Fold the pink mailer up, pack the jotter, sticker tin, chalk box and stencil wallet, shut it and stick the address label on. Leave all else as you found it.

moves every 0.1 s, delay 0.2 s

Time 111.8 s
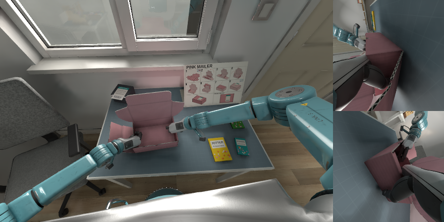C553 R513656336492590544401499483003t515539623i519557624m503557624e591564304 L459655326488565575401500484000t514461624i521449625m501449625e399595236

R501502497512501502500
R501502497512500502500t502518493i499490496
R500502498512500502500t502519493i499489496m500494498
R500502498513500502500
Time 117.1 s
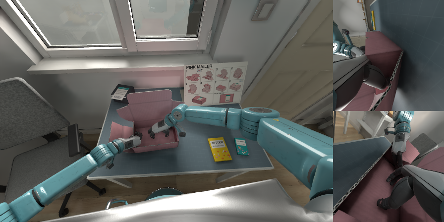C553 R493657327501600501400501494057t515511624i521583625m504583625e574580300 L459655326488565575401500484000t513461624i521449625m507449625e399596236

Rm501500501 Lt502472487i498518491m497503498
Lt500490497i499506498m499501500
R505513497 Lt500501500i500499500m502500500
Rt500499500 Lt500502500m502500500
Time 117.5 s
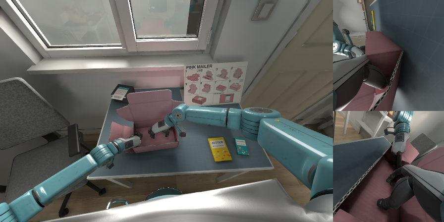C553 R494657327500600501400500494057t515511624i521583625m504583625e575580300 L459655326488565575401500484000t513461624i521449626m507448626e399596236

L499501501i500499499m501499499
Lt500501499i500498499m501498499
Lt500504499i500491500m500494499
Rt500499501m501501501 Lt501511499i500485500m499490500
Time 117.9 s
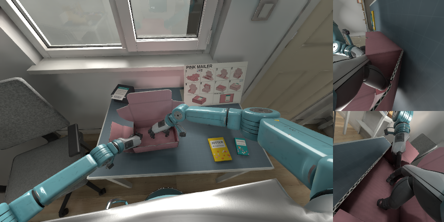C553 R493657327500600501400500494057t515511624i521583625m504583625e575580300 L459655326488565575401500484002t514464624i521448625m509446625e399596236

Lt501512500i500486501m498490500
Lt501507500m497492500
Lt501503501
Ri500501501 Lt501501501m497498500
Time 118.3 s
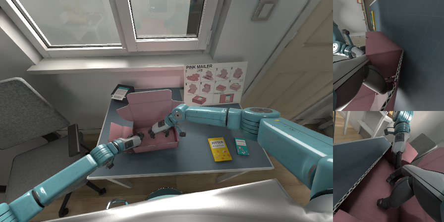C553 R493657327500600501400501494057t515511625i521583625m504583625e575580300 L459655326488564576401500485024t514474624i521434625m507435625e399596236

Rt500498500m500501501 Lm498499500
Lt501501501
Rt500498499
Rt500501499i500499500m500499500 L499501500t502501500
